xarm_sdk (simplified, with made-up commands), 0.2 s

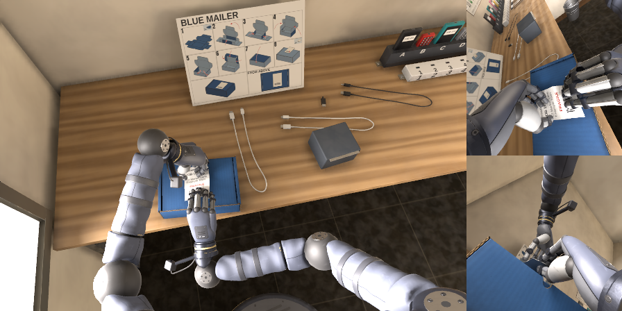R 555 79 900, 92 -30 -26, 27 0 96, 0, tips 16 38 124, 23 48 125, 4 50 125, -12 46 121, -27 49 109. L 615 73 898, -2 21 -98, -7 98 21, 26, tips 15 -27 124, 21 -68 125, 4 -68 125, -13 -68 122, -27 -70 110. Base. Camera 216 93 1777, 42 -16 -89, -37 -93 -1
right.set_servo_cartesian([555.2, 79.2, 899.8, 105.0, 4.6, 73.4])
right.set_gripper_position(0)
right.move_thumb(15.8, 38.2, 124.3)
right.move_index(23.4, 47.8, 124.8)
right.move_middle(4.3, 50.4, 124.8)
right.move_ring(-12.1, 46.0, 121.1)
right.move_little(-27.4, 49.0, 109.0)
left.set_servo_cartesian([615.4, 73.2, 898.3, 168.0, -0.2, -175.9])
left.set_gripper_position(230)
left.move_thumb(15.3, -26.7, 124.5)
left.move_index(20.8, -67.7, 125.0)
left.move_middle(4.2, -67.8, 125.1)
left.move_ring(-12.6, -68.1, 121.6)
left.move_little(-27.1, -70.4, 109.6)
base.move(0.0, 0.0, 0.0)

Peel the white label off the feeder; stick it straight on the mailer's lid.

right.set_servo_cartesian([555.3, 79.3, 899.8, 105.0, 4.6, 73.4])
right.move_thumb(16.7, 52.9, 119.2)
right.move_index(19.7, 39.9, 121.7)
right.move_middle(4.5, 45.9, 122.5)
right.move_ring(-12.1, 45.8, 120.9)
left.set_servo_cartesian([614.6, 70.6, 887.1, 168.1, -0.2, -175.9])
left.set_gripper_position(233)
left.move_thumb(15.4, -26.5, 124.5)
left.move_index(20.6, -66.9, 125.0)
left.move_middle(4.2, -67.8, 125.0)
left.move_ring(-12.6, -68.6, 121.7)
left.move_little(-27.2, -70.2, 109.6)
